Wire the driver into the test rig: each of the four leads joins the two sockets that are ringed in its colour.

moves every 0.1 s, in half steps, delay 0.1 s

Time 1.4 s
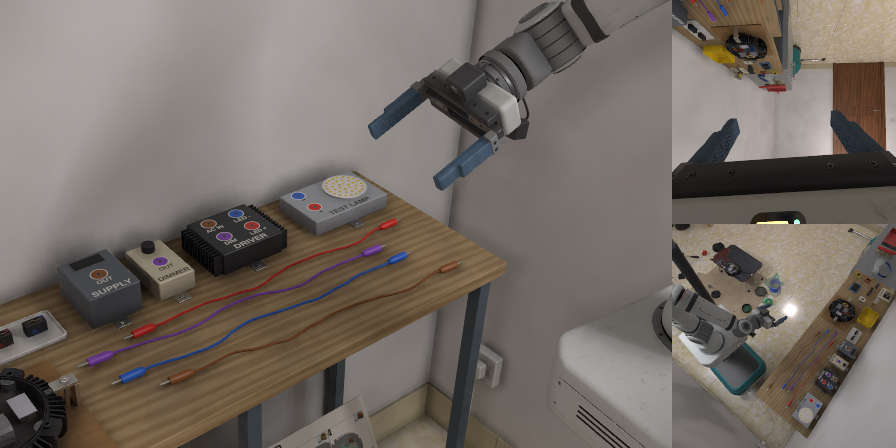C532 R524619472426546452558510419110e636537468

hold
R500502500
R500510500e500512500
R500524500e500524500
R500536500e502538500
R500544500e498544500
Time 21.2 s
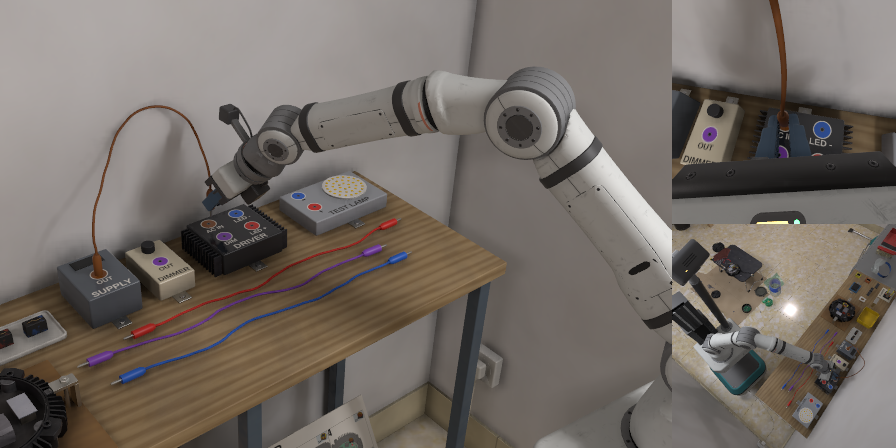C532 R456692563446576537557500582011e566616502

R495526505
R497516503
R498508500
R498508500
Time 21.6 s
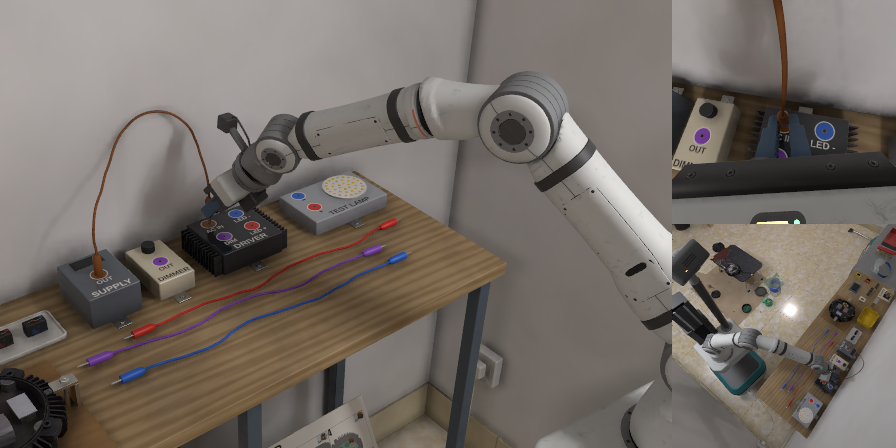C532 R455696564446576537557500582011e565618503

R498510500
R500510500
R502508500
hold
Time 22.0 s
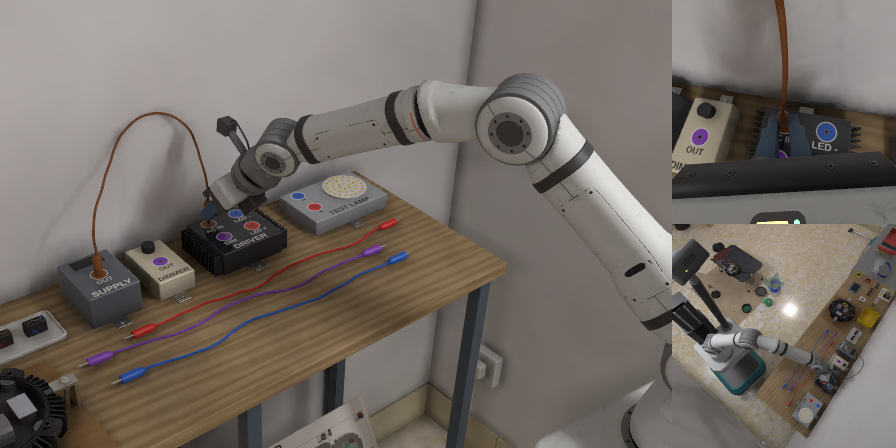C532 R454697564446575538557500582011e564619503

hold
R502518500
R502530502
R502540502
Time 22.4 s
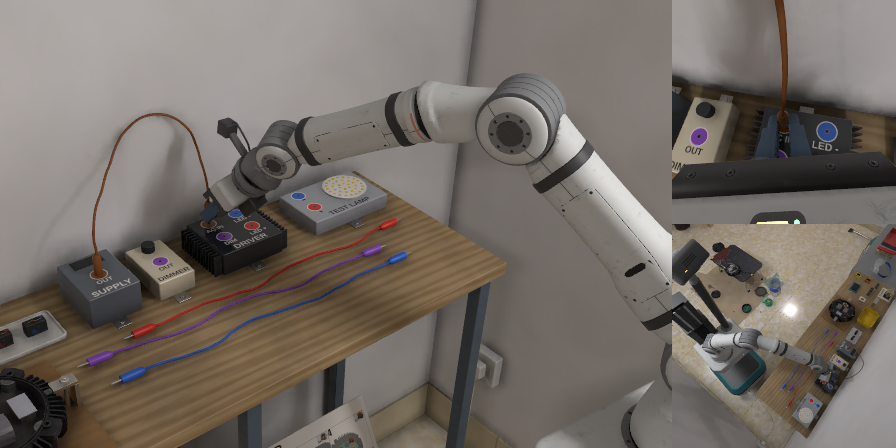C532 R454699564445575538557500582011e564619503

R502542502
R500540502
R502534502
R502526502
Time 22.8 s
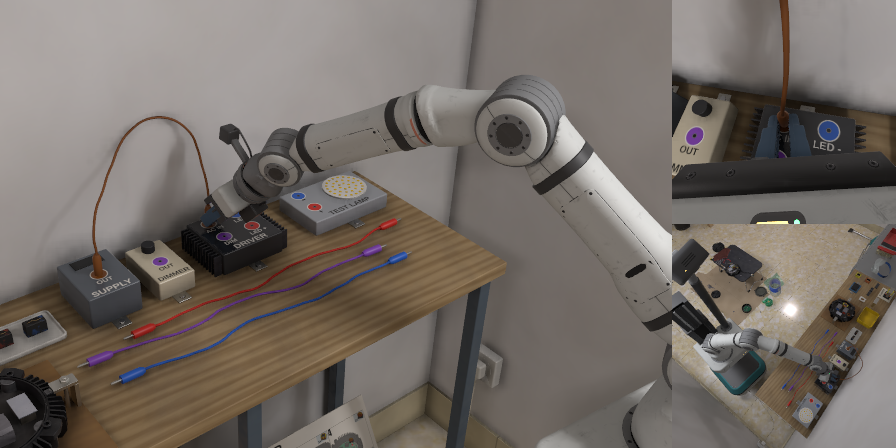C532 R454700564444573538557501582011e563620504

R502516502
R502506502
R502498502
R502496500499502496500
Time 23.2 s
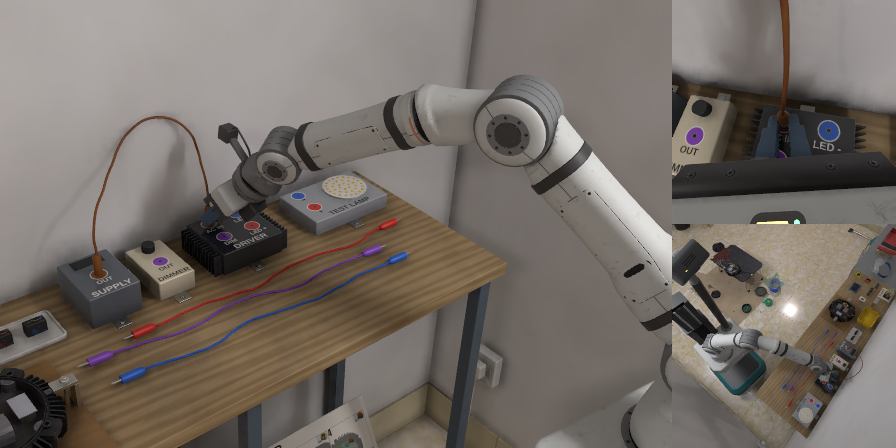C532 R454700564445575538557501582011e563620504

hold
hold
hold
R502500500500500500519
hold
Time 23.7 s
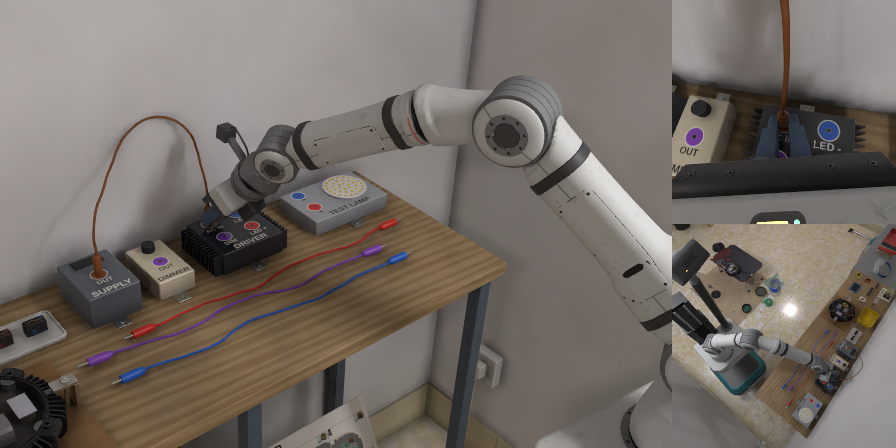C532 R454700564446575538558500582011e563620504

hold
R500500500
R502498500
R503494497
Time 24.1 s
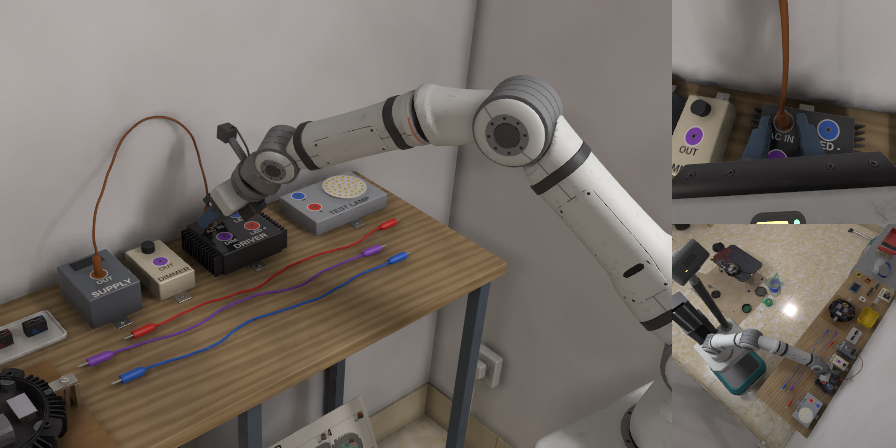C532 R454700564446575538558500582030e563620504

R512480491
R521462485
R539436475505498495500
R556422467511496485500
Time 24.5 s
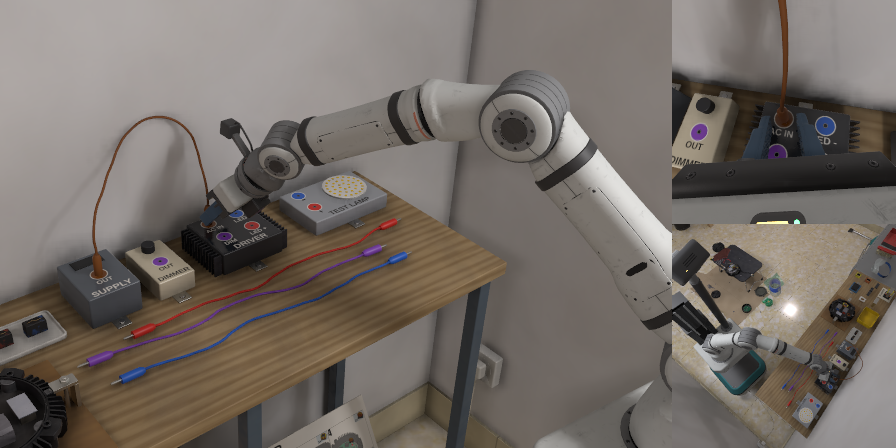C532 R457697562446575538558500582030e566617502

R573428467523488466500
R583446475534482449500
R589470484537478438500
R593486487534476435500
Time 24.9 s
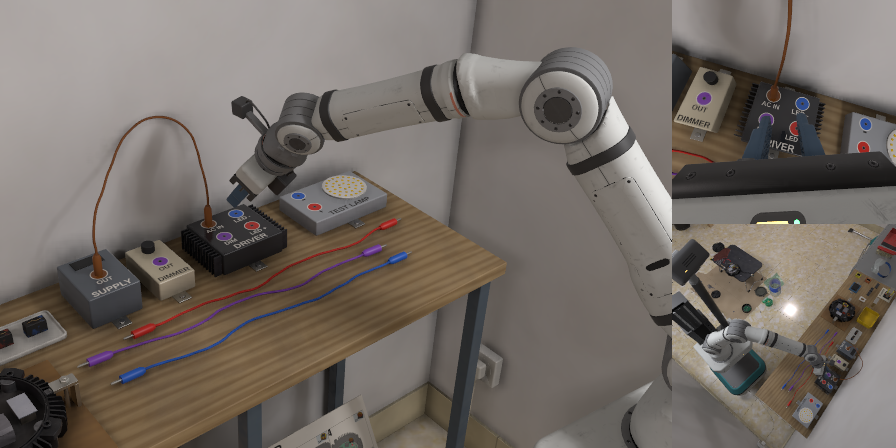C532 R470683556459579546549477584030e575606495

R598500490530474432500
R599508494525474429500
R599512494519476428500
R599514494514478425500
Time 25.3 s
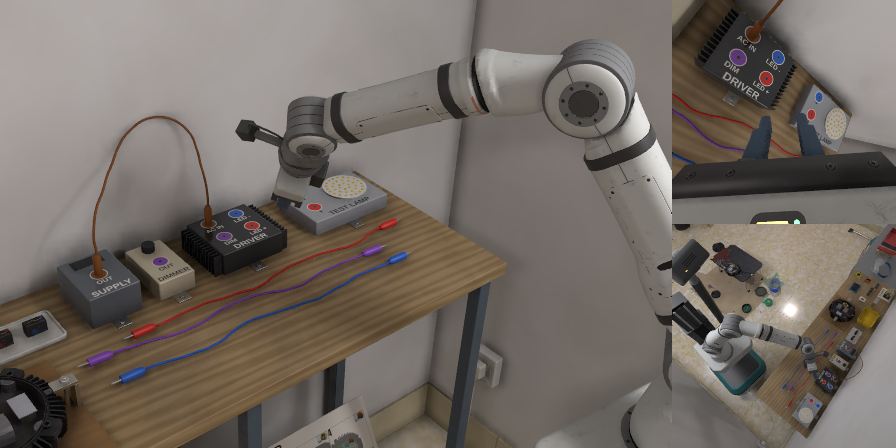C532 R489681554486580558515444581030e579602490

R599514492508478424500
R595516493501480424500
R591520494493484424500
R585528497487486423500
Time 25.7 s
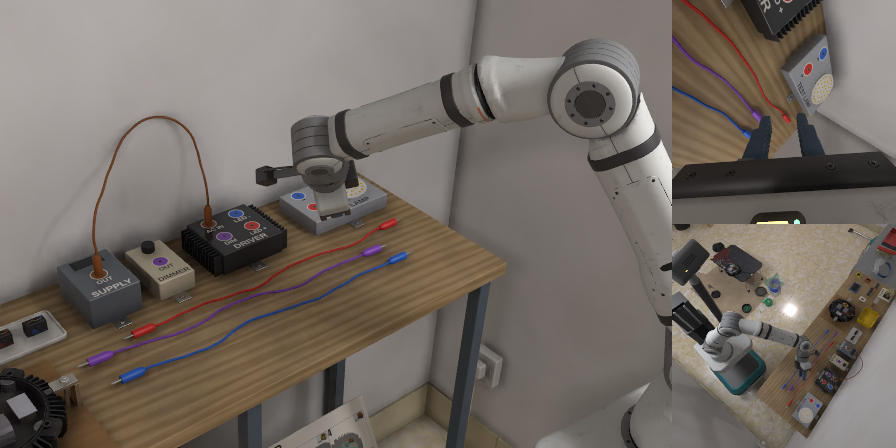C532 R509684553517576563472442576030e580601488

R578536499480488422500
R570542501477492425500
R562554502473496434500
R552562505474498447500
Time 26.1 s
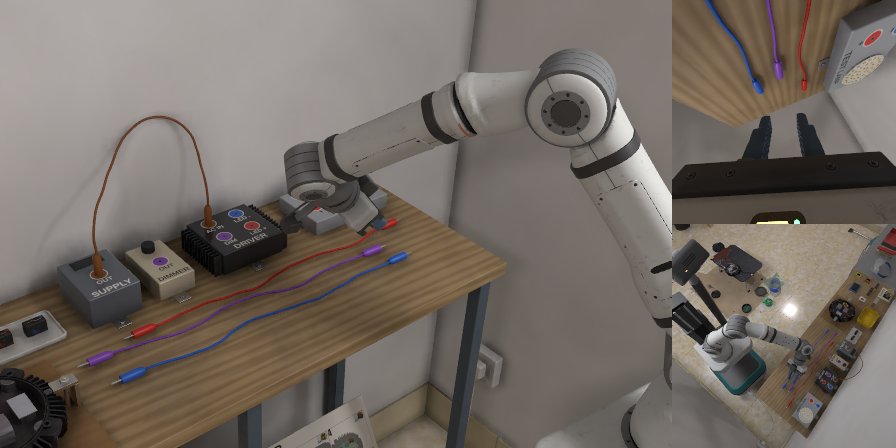C532 R525690553549565558442475577030e573607491

R539558508482500467500
R522546507
R511526504
R504510501
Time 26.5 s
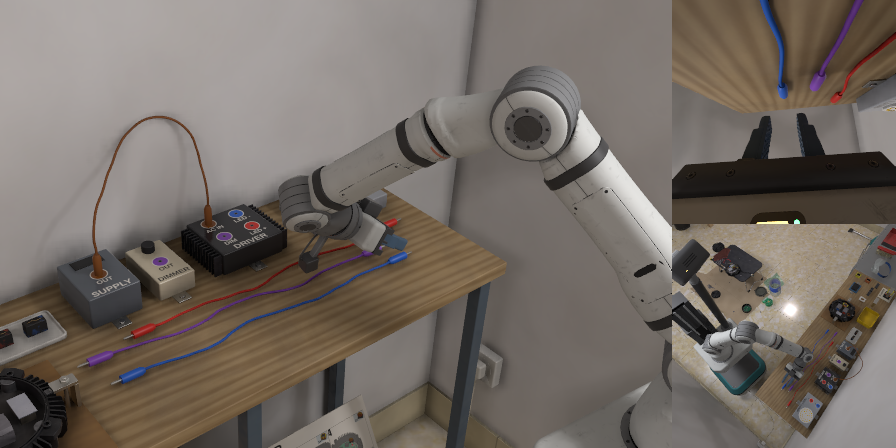C532 R533702554564557550438500579030e566614496

hold
hold
R503510503
R506520509
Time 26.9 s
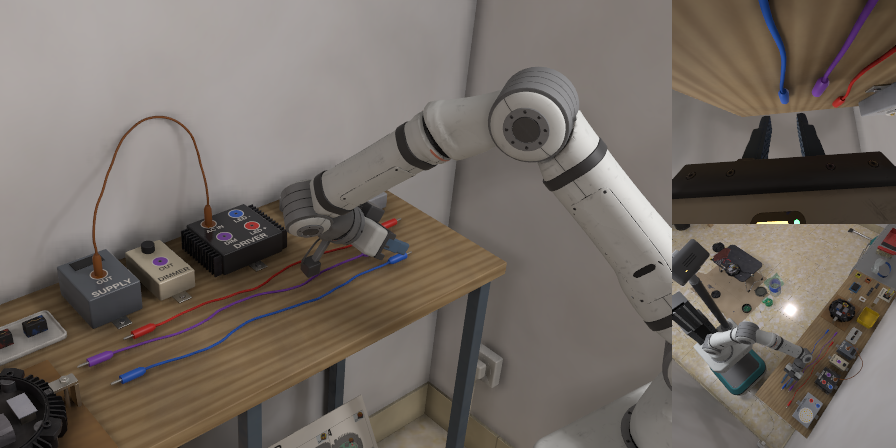C532 R534703554564558550438500579030e566614497

R509532512
R511536512
R508532506
R505524503
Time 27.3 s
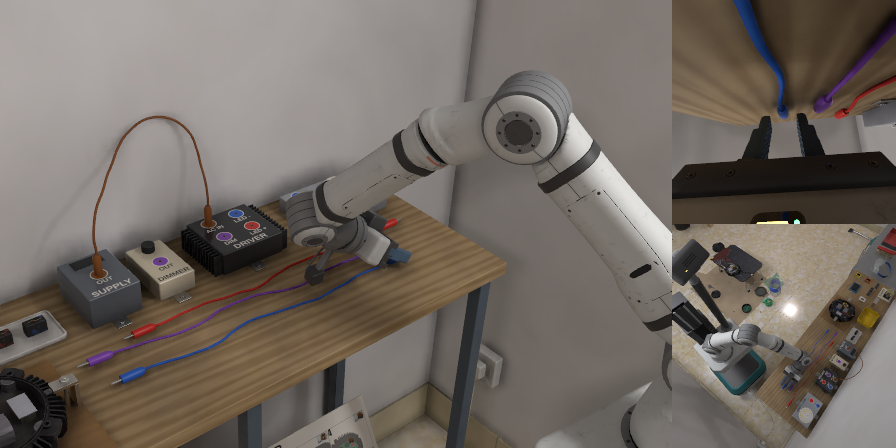C532 R536710557564558550438500579030e565616498

hold
R502506502500500500470
hold
hold
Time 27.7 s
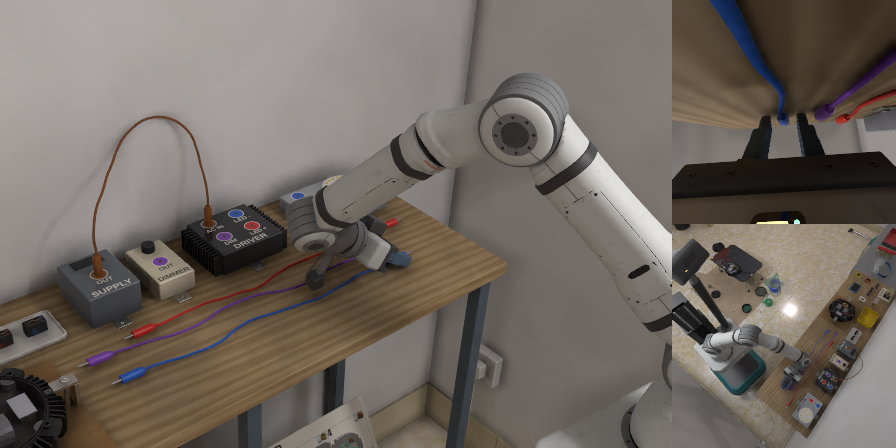C532 R536711556565557550438500579028e564617499

R499506504
hold
hold
hold
hold
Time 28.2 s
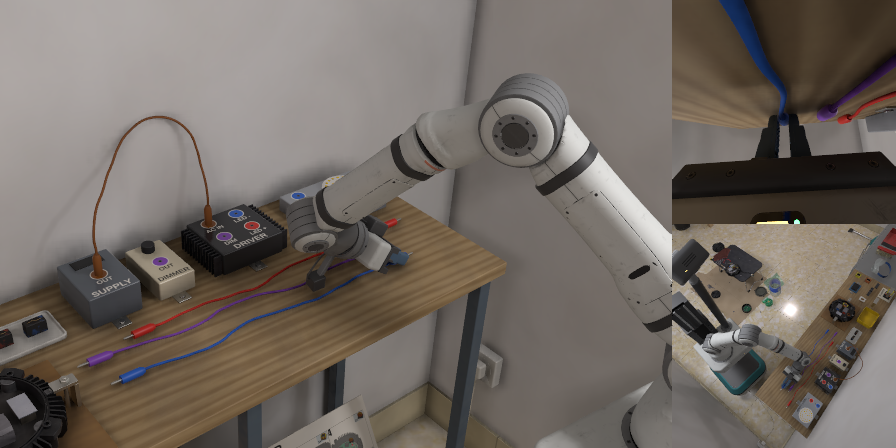C532 R536711556565557550439501579011e564617499

R499484504501500504500
R498462502504500507500
R497442503514504526500
R491440504523506546500
R482442512526510562500
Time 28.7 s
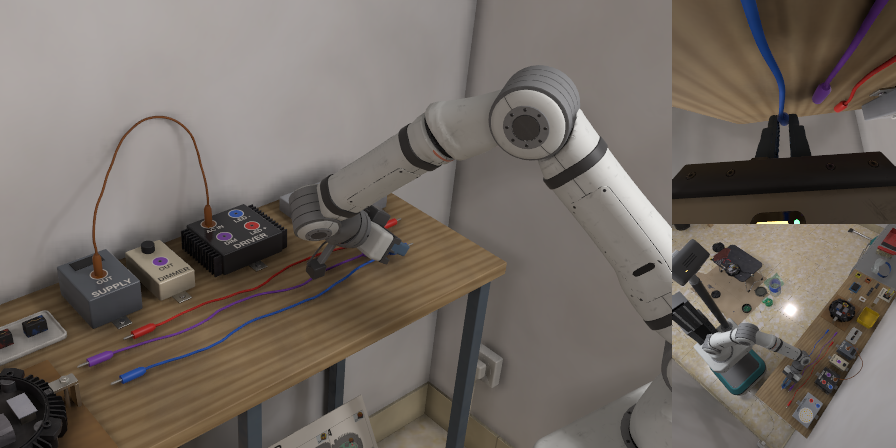C532 R536705557561560552439493579011e568613497

R479446515524514568500
R472450521520520569500
R466454524516524570500
R458460532510526570500
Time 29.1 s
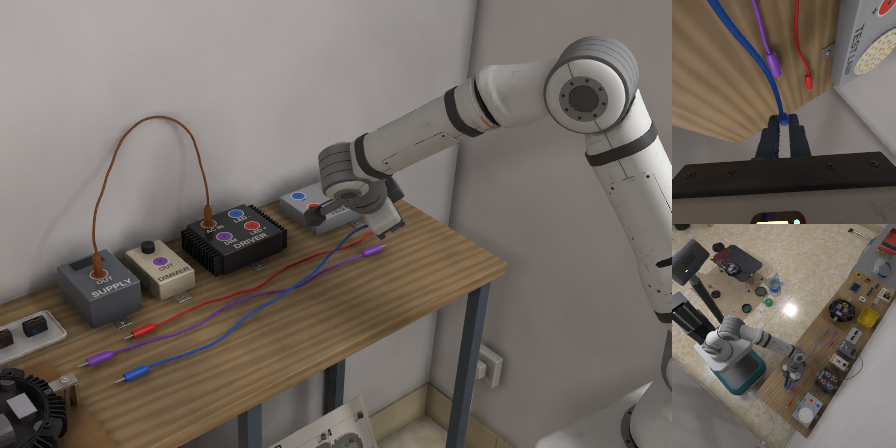C532 R531694560536573558460456580011e582601493

R455466535506528570500
R450474542499532570500
R445482545497534568500
R441490548492536565500
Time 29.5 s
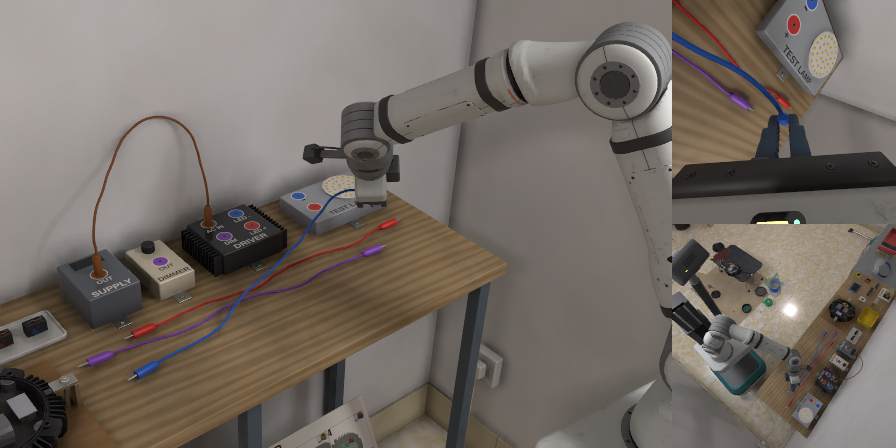C532 R522687567509582557503442582011e590597493

R441496548488538564500
R441500548484540563500
R441504548481540562500
R441510548479538560500
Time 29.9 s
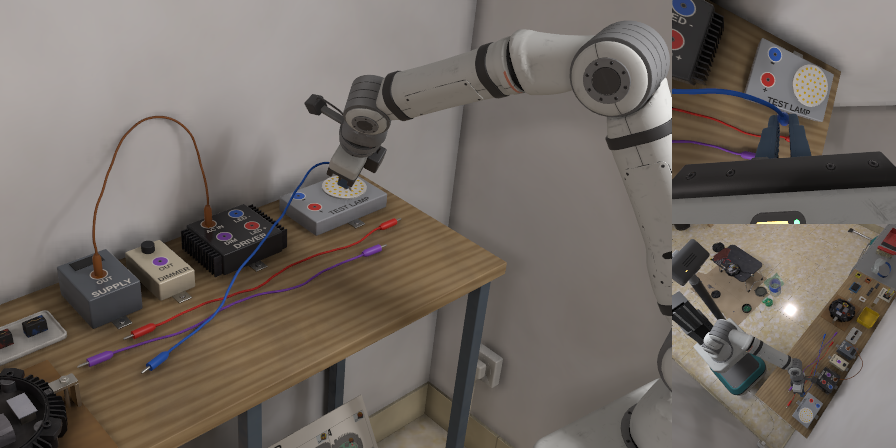C532 R510686576486585551548461578011e589599498

R442514550478536558500
R443526554483526543500
R446536553489514525500
R460536542
